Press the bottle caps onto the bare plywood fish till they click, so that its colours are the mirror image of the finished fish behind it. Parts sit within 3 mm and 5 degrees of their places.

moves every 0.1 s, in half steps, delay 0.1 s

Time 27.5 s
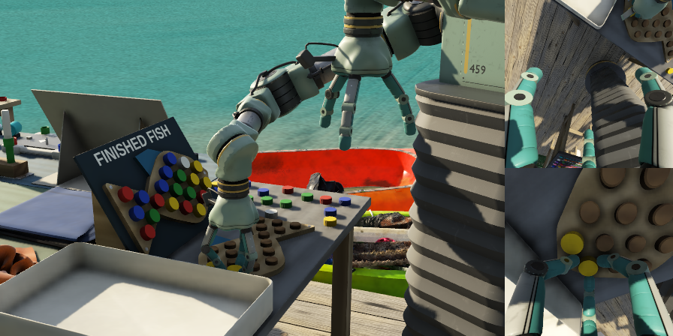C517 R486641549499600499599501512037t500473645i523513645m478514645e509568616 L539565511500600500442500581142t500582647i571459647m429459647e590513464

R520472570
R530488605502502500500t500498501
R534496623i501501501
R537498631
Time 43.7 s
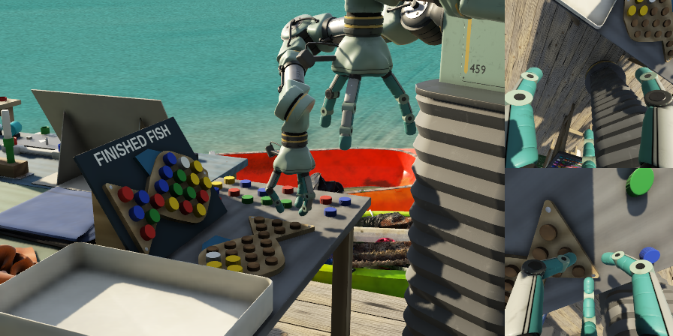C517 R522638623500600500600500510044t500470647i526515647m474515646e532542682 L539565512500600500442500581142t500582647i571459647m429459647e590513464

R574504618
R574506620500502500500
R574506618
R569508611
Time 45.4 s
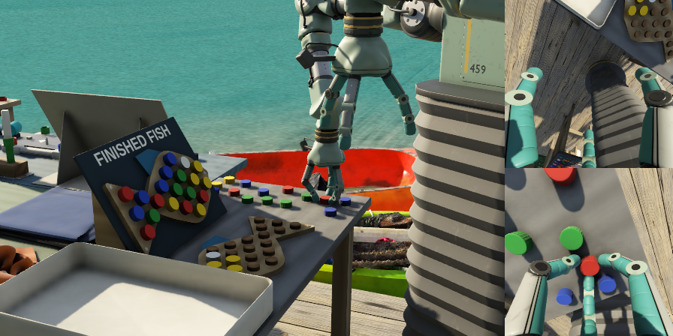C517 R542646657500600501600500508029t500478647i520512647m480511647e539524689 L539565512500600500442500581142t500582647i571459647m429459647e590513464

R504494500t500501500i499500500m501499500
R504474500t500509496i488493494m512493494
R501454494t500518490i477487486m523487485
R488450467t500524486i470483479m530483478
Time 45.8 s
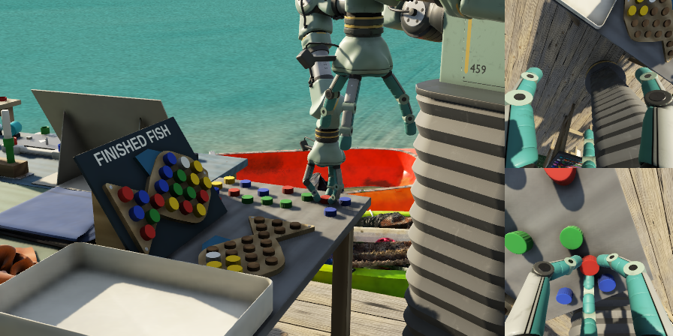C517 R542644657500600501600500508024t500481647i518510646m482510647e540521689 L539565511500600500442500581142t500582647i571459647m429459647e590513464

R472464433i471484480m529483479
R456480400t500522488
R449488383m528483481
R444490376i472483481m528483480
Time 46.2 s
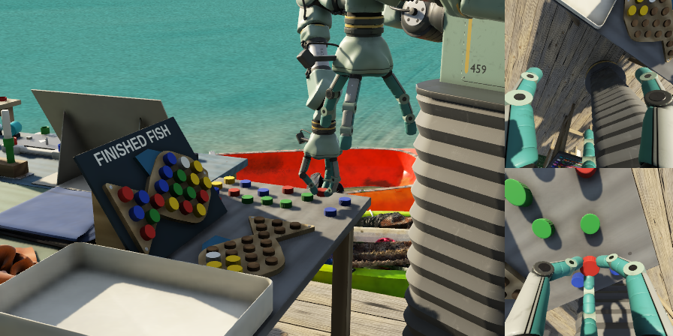C517 R537638645500600501600500508023t500482646i518511646m483510646e538526688 L539565511500600500442500581142t500582647i571459647m429459647e590513464

R443492374
R443492374
R445494373
R443494374e449606427
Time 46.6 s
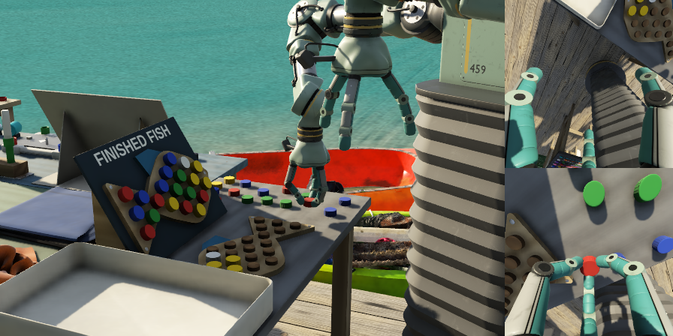C517 R527637624500600501600500508023t500482646i518510646m483510646e532544682 L539565512500600500442500581142t500582647i571459647m429459647e590513464

R443494374
R444494376
R444496376
R444498376
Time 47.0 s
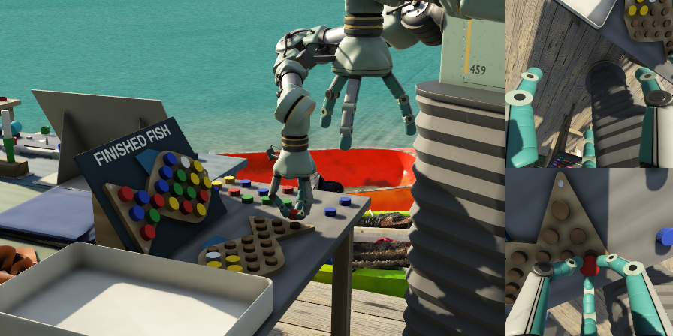C517 R517637602500600501600500508023t500482646i518510646m483510646e523560666 L539565511500600500442500581142t500582647i571459647m429459647e590513464

R443498374
R443498374
R443498374
R444502376
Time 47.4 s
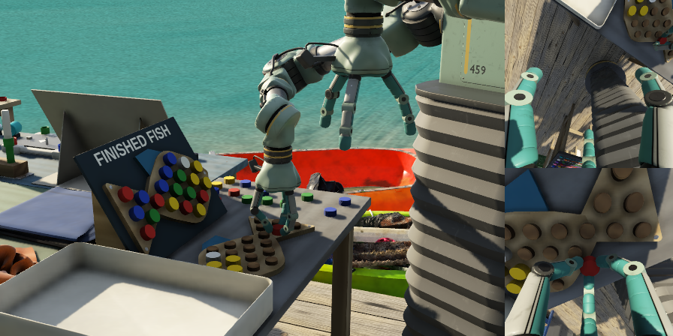C517 R505637577500600501600500508023t500482646i518510646m483510646e515568646 L539565511500600500442500581142t500582647i571459647m429459647e590513464

R446502377
R452504395
R462504416
R478504450
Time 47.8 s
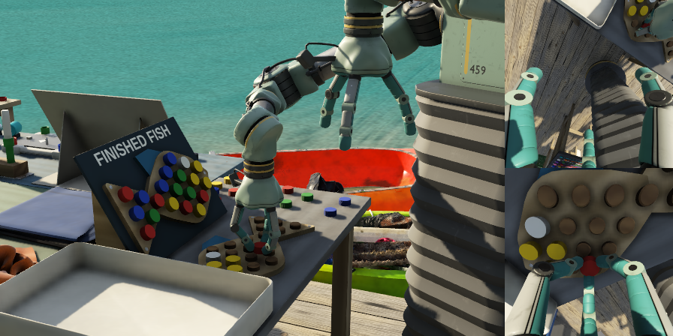C517 R497638560500600501600499508023t500482646i518510646m483510646e511570626 L539565511500600500442500581142t500582647i571459647m429459647e590513464

hold
hold
hold
hold
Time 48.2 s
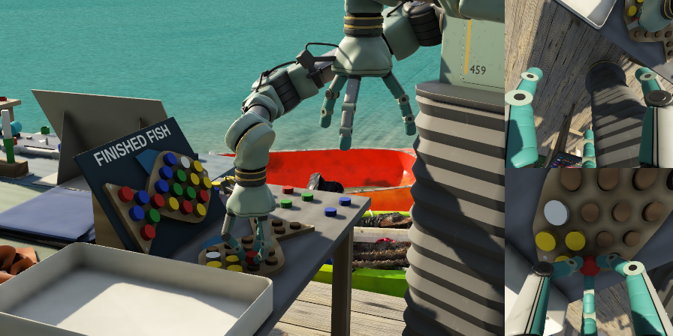C517 R495639555500600501600500508023t500482646i518510646m483510646e511571623 L539565511500600500442500581142t500582647i571459647m429459647e590513464

hold
hold
R504504498
R506514497m529484481
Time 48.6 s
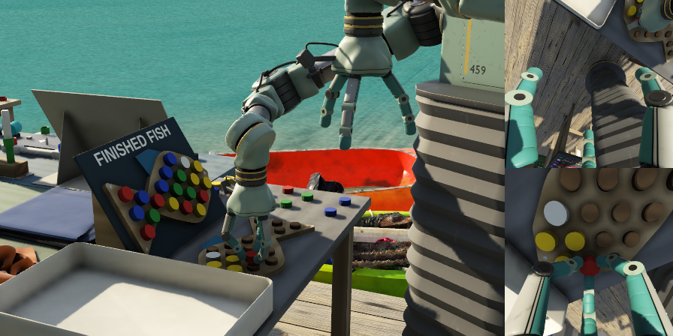C517 R495639555500600501600500508023t500482646i518510646m483510646e511571623 L539565511500600500442500581142t500582647i571459647m429459647e590513464

R506526497e503508490
R504532500e501504488
R502536500e503506488
R502536500
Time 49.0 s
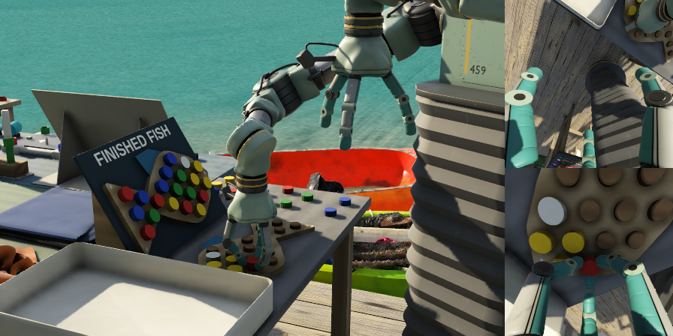C517 R495643555500600501600500508023t500482645i518510646m484511646e511572622 L539565511500600500442500581142t500582647i571459647m429459647e590513464

R504534502
hold
hold
hold
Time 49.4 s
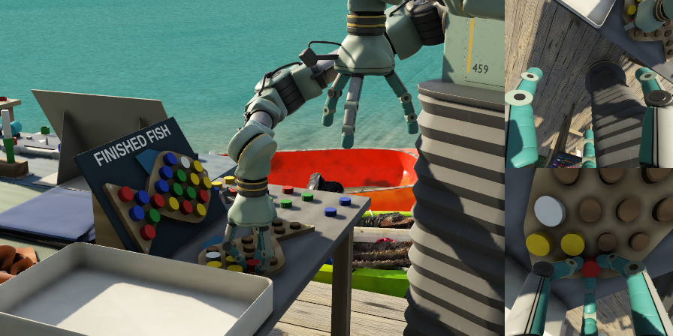C517 R495644555499600500600501508022t500482645i519510645m485511645e511572622 L540565512500600500442500581142t500582647i571459647m429459647e590513464

R504530502
R504526502t500516492i477487488m521486488
R504512502t500505498i491495497m508495497
R504496502t500499500i500500501m499500500
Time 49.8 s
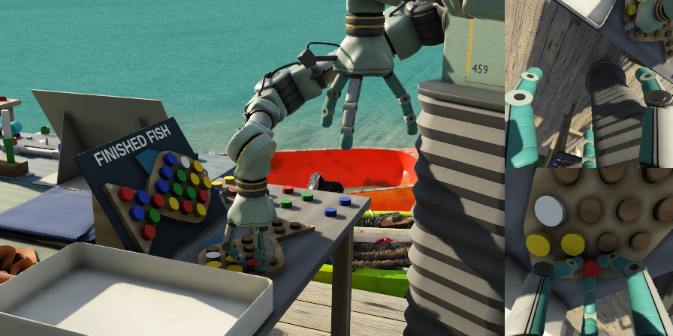C517 R495644555500600500600500508023t500482645i520510645m485511645e511572621 L539565512500600500442500581142t500582647i571459647m429459647e590513464

R504492502t500498500i501501500m498501500
R504492502t500497500i502501500m498501500
R504490502t500496500i502501500m497501500
R506486501t500491501i506504500m492503501
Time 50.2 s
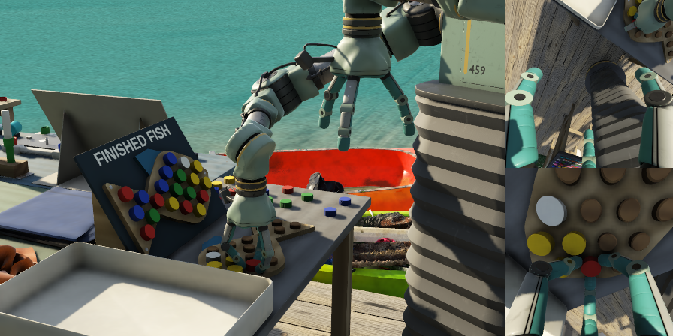C517 R495643555500600501600500508031t500478645i523512646m481513645e511571622 L538565511500600500442500581142t500582647i571459647m429459647e590513464

R506468501t500492501i506504500m492503501
R507452507t500494501i503502501m494502501
R522454536
R544472569
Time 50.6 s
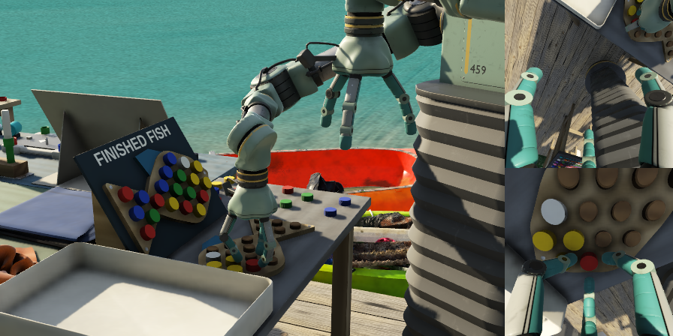C517 R496637556500600500600500508044t500470646i527515647m474515647e510568625 L539565511500600500442500581142t500582647i571459647m429459647e590513464

R564490601i499500500
R574496616
R576498622
R576500622
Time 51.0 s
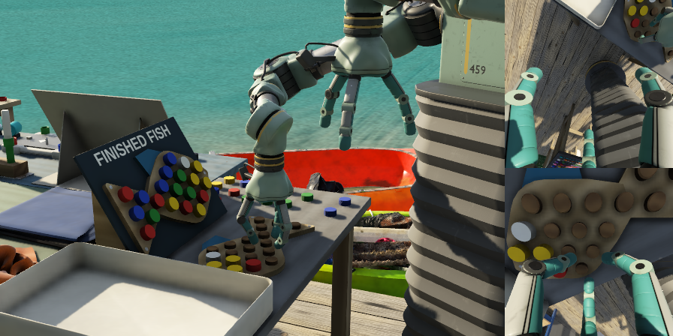C517 R507636575499600500600501508044t500470647i527515647m474515647e514566644 L539565512500600500442500581142t500582647i571459647m429459647e590513464

R576502620
R576502620
R576504620
R574504622
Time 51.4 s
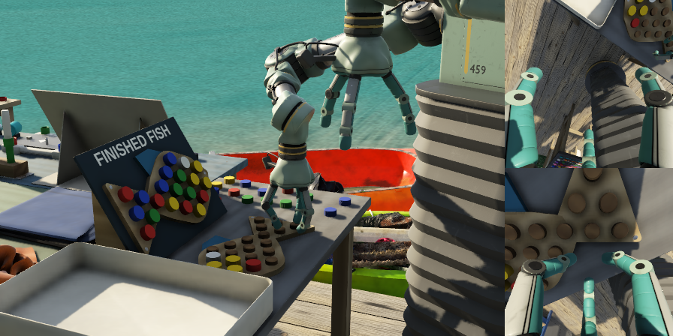C517 R519637596499600500600501508044t500470647i527515647m474515647e521560664 L539565511500600500442500581142t500582647i571459647m429459647e590513464

R576506622
R576506622
R576508622
R574508620
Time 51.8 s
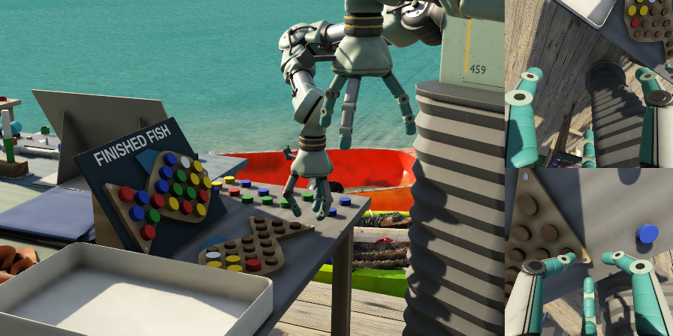C517 R534639620499600500600500508044t500470647i527515647m474515647e531548680 L539565512500600500442500581142t500582647i571459647m429459647e590513464

R569510609498498500500
R559510592
R539506560
hold
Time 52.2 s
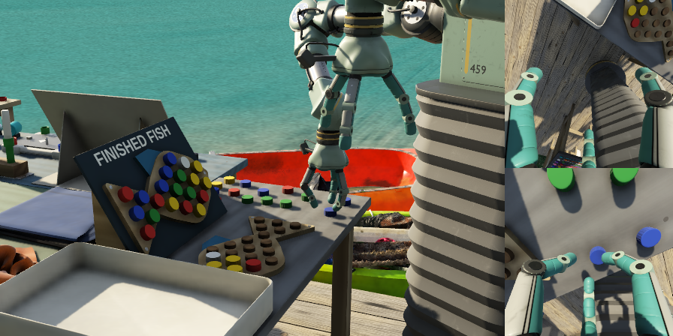C517 R542641634499600500600501509044t500470647i527515647m474515647e536535687 L539565511500600500442500581142t500582647i571459647m429459647e590513464

hold
hold
hold
R504498500
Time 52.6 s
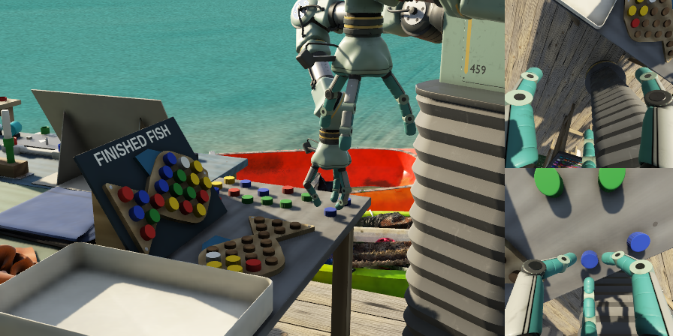C517 R542641635500600500600500509044t500470647i527515647m474515647e536534687 L539565511500600500442500581142t500582647i571459647m429459647e590513464

R504508500502500500500t500505500i495497500m504497500
R504526500
R504534500502502500500t500505500i495497500m504497500
R504526500t500505500i495497500m504497500
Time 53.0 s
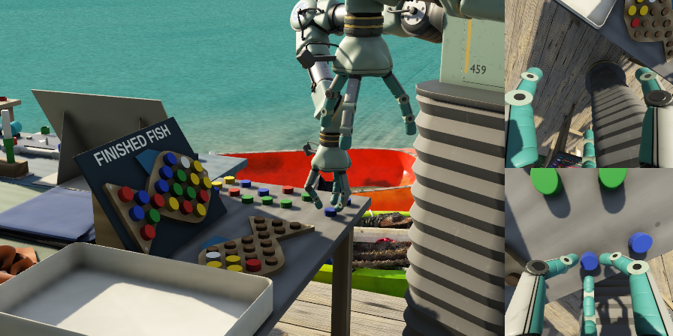C517 R543645635500600500600500509034t500476647i521512647m478513647e536538686 L539565511500600500442500581142t500582647i571459647m429459647e590513464

Rt500505500i495497500m504498500
R502500500500500500500t500505500i495497500m505498500
Rt500505500i495497500m505498500
Rt500505498i493496497m507496497
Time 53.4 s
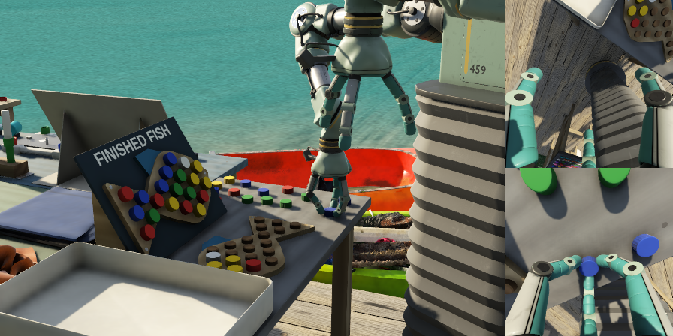C517 R543646635500600501600500508027t500479647i519511648m481511647e536539686 L539565511500600500442500581142t500582647i571459647m429459647e590513464

R502486500t500514493i481489489m518489490
R502462500t500522488i472484480m527483481
R486450485t500523486i470483478m529483479
R457454461500498500500i471484479m528483480
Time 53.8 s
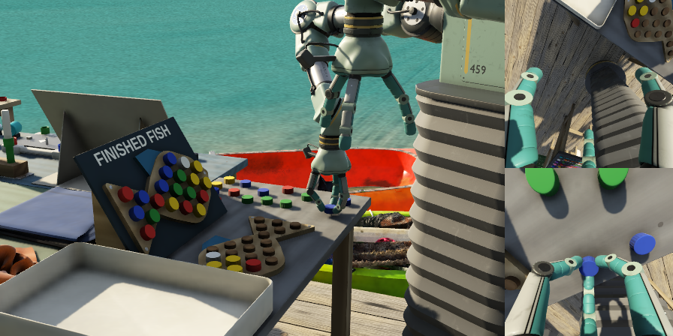C517 R542641635500600501600500508023t500481646i517509646m482510646e536535687 L539565512500600500442500581142t500582647i571459647m429459647e590513464

R428472434
R408482418500496500500t500522488
R399488411
R397490409
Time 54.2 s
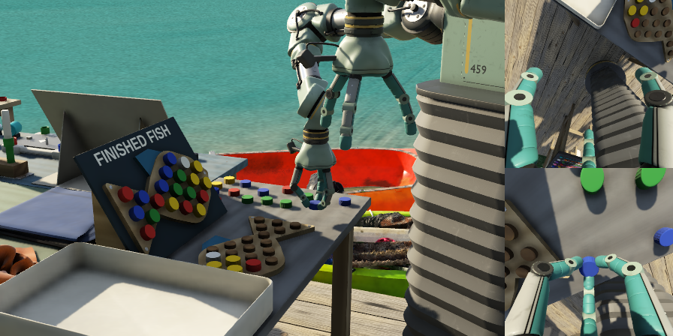C517 R528638622500600501599500510023t500481645i517510646m482510646e532543682 L539565511500600500442500581142t500582647i571459647m429459647e590513464

R397492409500498500500e452568435
R399492411500496502500e449560427
R397494409
R397494411500496502500
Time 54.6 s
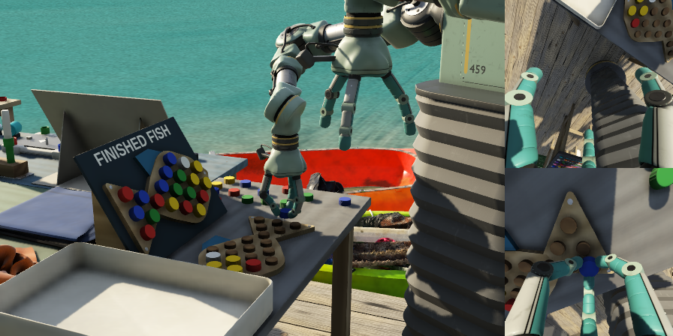C517 R510637607500600501599500512023t500481645i517510646m482510646e524553671 L539565511500600500442500581142t500582647i571459647m429459647e590513464

R397496409
R397496409500496500500
R397500409
R397500411
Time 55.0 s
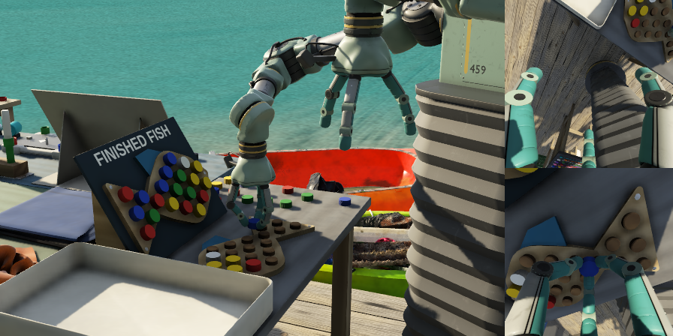C517 R491637591501600501599499514023t500481645i517510646m482510646e516561654 L539565511500600500442500581142t500582647i571459647m429459647e590513464

R404502416500498502500
R415504423
R437506443500498502500
R466502468
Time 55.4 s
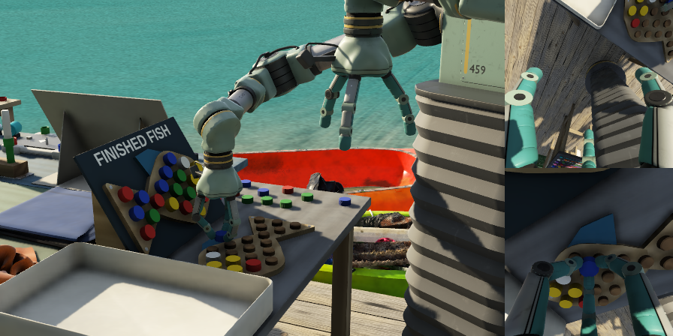C517 R476638577501600501599499515023t500481645i517510646m482510646e510564637 L539565511500600500442500581142t500582647i571459647m429459647e590513464

hold
hold
hold
hold
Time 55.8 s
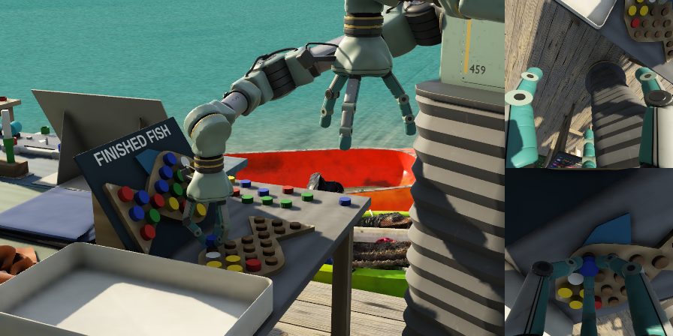C517 R474638576500600501599499515023t500481645i517510646m482510646e510564635 L539565512500600500442500581142t500582647i571459647m429459647e590513464

hold
R500506498
R498516498
R500528498
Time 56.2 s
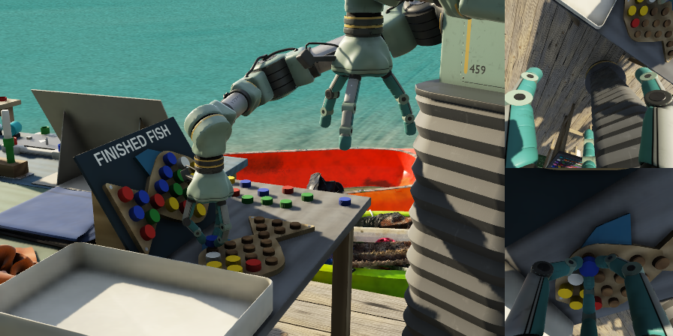C517 R473640576500600501599500515023t500481645i517510646m482510646e510565634 L539565511500600500442500581142t500582647i571459647m429459647e590513464

R502534500
R504538500
R502538500
R502534500
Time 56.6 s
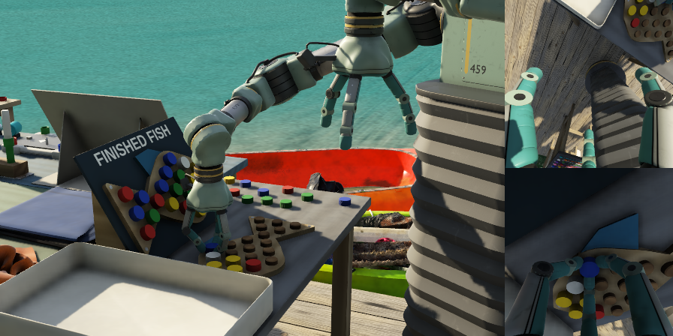C517 R473644576500600500599500515023t500482645i517510645m483511645e511567633 L539565512500600500442500581142t500582647i571459647m429459647e590513464

hold
hold
hold
R502530502
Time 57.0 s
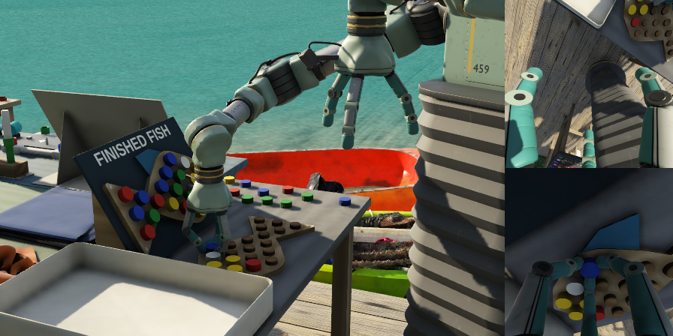C517 R473644576500600500599500514023t500483644i518511645m483512645e511567632 L539565511500600500442500581142t500582647i571459647m429459647e590513464

R502526502t500515492i477487487m521486488
R504512502500498500500t500505498i492495497m508495497
R504498502t500499500i500500501m500500501
R504492502t500498500i501501500m498500500
R502492502t500497500i502501500m497501500
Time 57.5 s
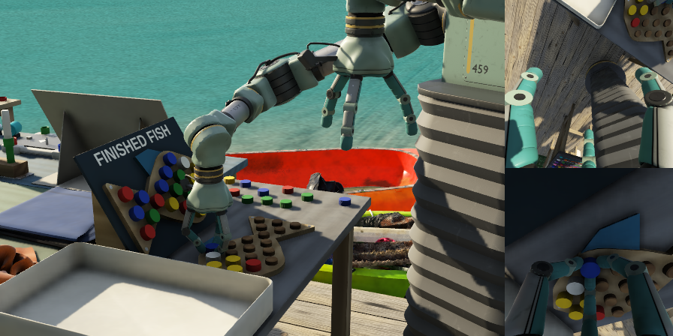C517 R473644576500600500599500515026t500481645i519512646m482513645e510567633 L539565511500600500442500581142t500582647i571459647m429459647e590513464

R504490502t500496500i502501500m497501500
R504484502t500492501i506502500m493502500
R506466499t500492502i506503501m493502501
R507452505i504502501m495501501
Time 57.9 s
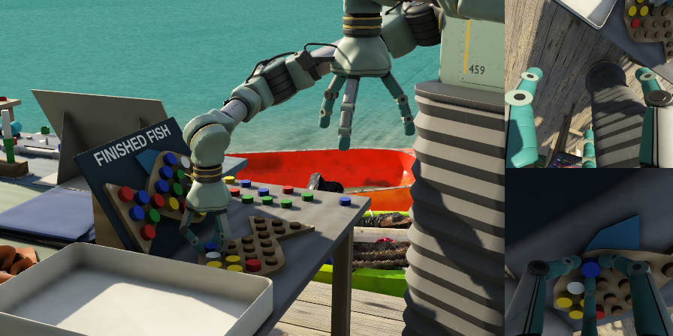C517 R473642576500600500599500515037t500475645i523514646m477514645e510566634 L539565511500600500442500581142t500582647i571459647m429459647e590513464

R521456530t500497501
R537472562500502500500t500498500
R557488594
R565494609t500499500
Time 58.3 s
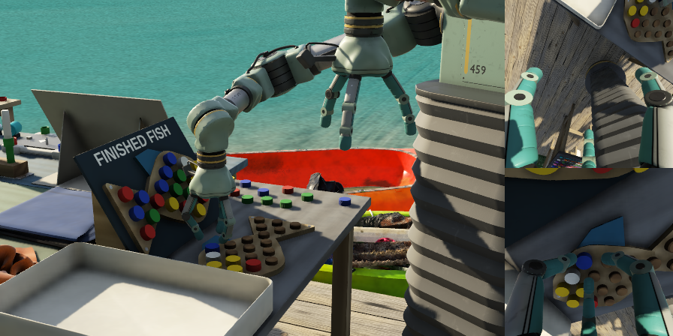C517 R477636582500600500599500515044t500470646i526515646m474515646e512562645 L539565511500600500442500581142t500582647i571459647m429459647e590513464

R572498617500502500500
R572500617500504500500
R572502617
R570504617
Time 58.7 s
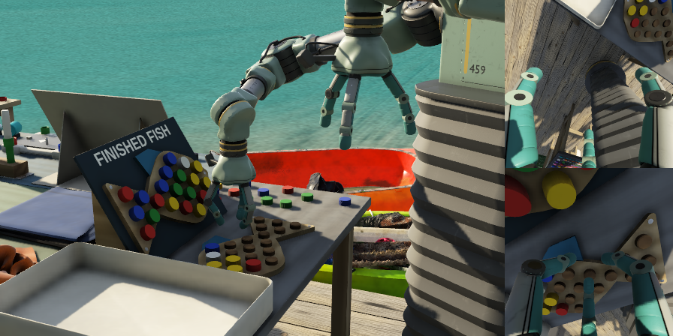C517 R488636602499600500599501513045t500470646i526515646m474515646e520556665 L539565512500600500442500581142t500582647i571459647m429459647e590513464

R570504617500502500500
R570504619500504500500
R570506619
R570506619
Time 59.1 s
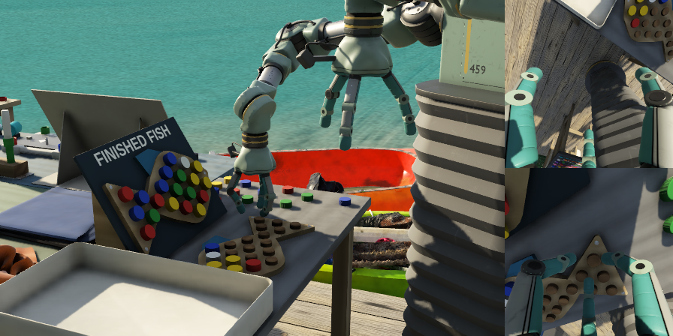C517 R500638622499600500599501511045t500470646i526515646m474515646e530544680 L539565511500600500442500581142t500582647i571459647m429459647e590513464

R572508617500502498500
R569508615500504500500
R560510600
R547510579
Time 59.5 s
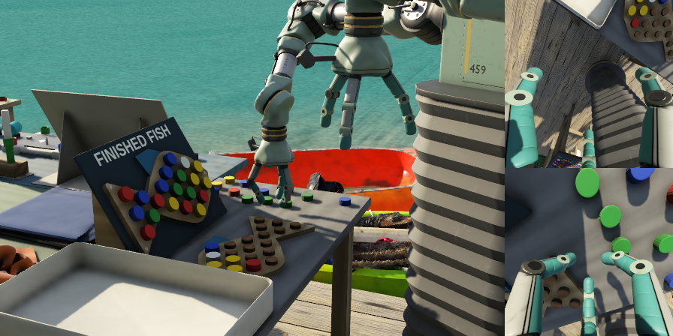C517 R512640645499600500600501509045t500470646i526515646m474515646e537529687 L539565511500600500442500581142t500582647i571459647m429459647e590513464

R529506547
hold
hold
hold
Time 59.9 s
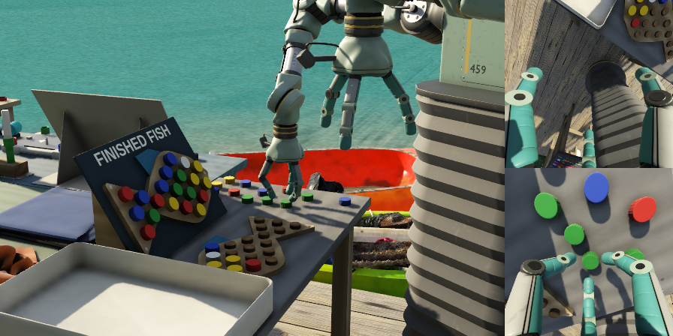C517 R516641651499600500600501509045t500470646i526515646m474515646e538526688 L539565511500600500442500581142t500582647i571459647m429459647e590513464

R506514497t500504500i497498500m503498500
R508528497500502498500i496498500m504498500
R508530497t500505500i496498500
R504516500t500504500i496498500m504498500
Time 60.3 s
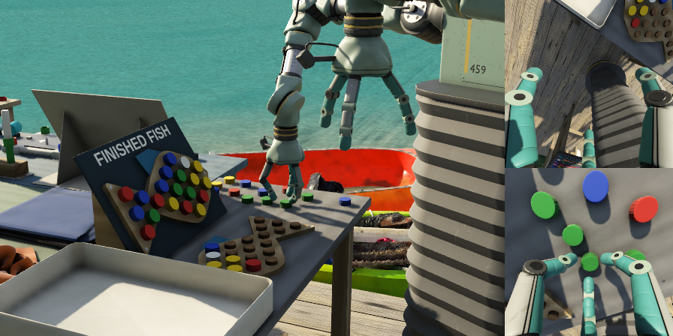C517 R516644651500600500600500509038t500473646i523514647m476514646e537529687 L539565511500600500442500581142t500582647i571459647m429459647e590513464

Rt500504500i496498500m504498500
R504498500t500504500i496497500m504498500
Rt500504500i496497500m504498500
R504494498t500504500i496497500m504498500
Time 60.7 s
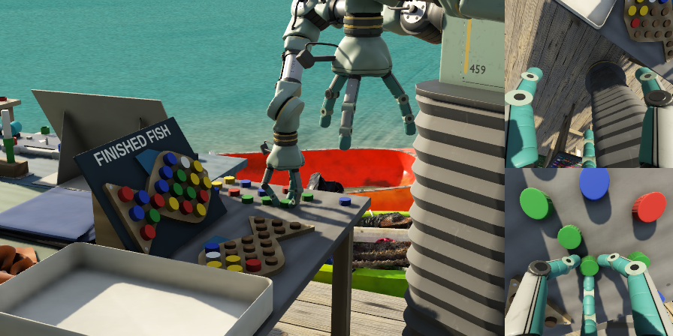C517 R516646651500600500600500508029t500478646i519511647m480512646e537530687 L539565511500600500442500581142t500582647i571459647m429459647e590513464

R504474500t500504499i494497498m505497498
R499452494t500513494i483491490m516490491
R488448467t500521489i473485482m526485483
R474462432500498500500t500523487i471484480m528483481
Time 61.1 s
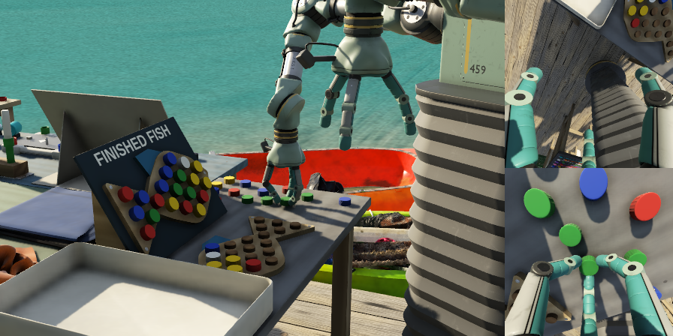C517 R516641650500600500600500508024t500480646i517510646m482510646e538526688 L539565511500600500442500581142t500582647i571459647m429459647e590513464

R462478400
R455486384
R452488377
R452490375500498502500
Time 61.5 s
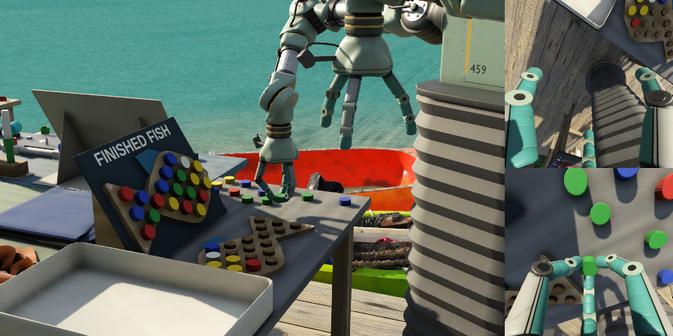C517 R509637634501600500600499509023t500481646i517510646m483510646e533538684 L539565511500600500442500581142t500582647i571459647m429459647e590513464

R451492373e448594429
R451492373e444586418
R451494373e441576406
R452496375500498500500
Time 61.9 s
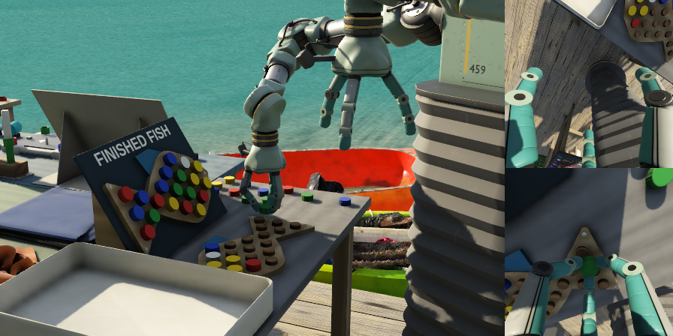C517 R501636612500600500599500510023t500481646i517510646m483510646e524553671 L539565511500600500442500581142t500582647i571459647m429459647e590513464

R452498375
R452498375
R452498375500498502500
R452500377
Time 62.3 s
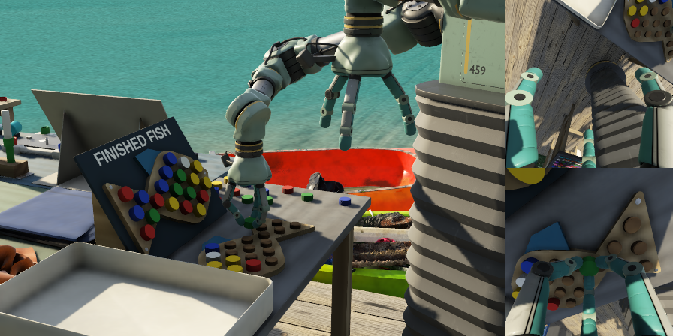C517 R492637590501600500599499511023t500481646i517510646m483510646e515562652 L539565511500600500442500581142t500582647i571459647m429459647e590513464

R460504394
R468504415
R482504450
R494500479500500500500
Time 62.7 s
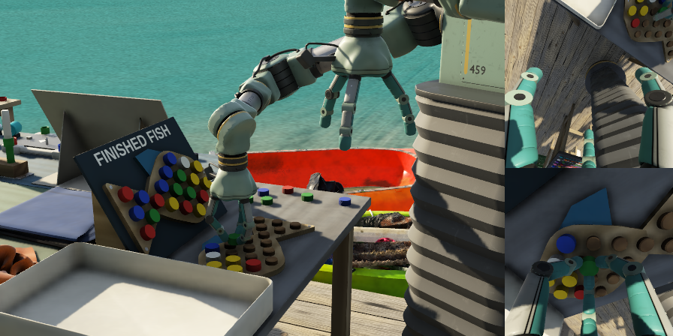C517 R484638572500600500599500512023t500481646i517510646m483510646e511566636 L539565511500600500442500581142t500582647i571459647m429459647e590513464

hold
hold
hold
R504508500
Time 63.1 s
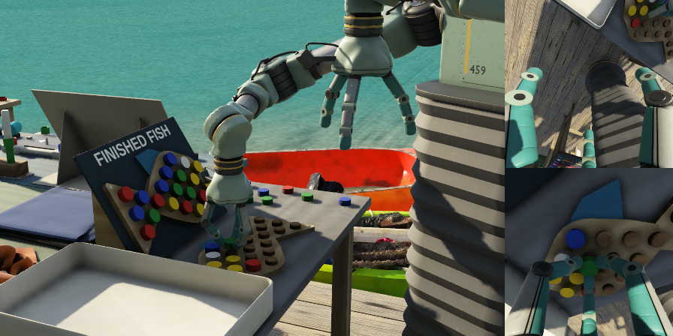C517 R484638571500600500599500512023t500481646i517510646m483510646e511566635 L539565512500600500442500581142t500582647i571459647m429459647e590513464

R502520500
R504530500
R502534500
R504538500
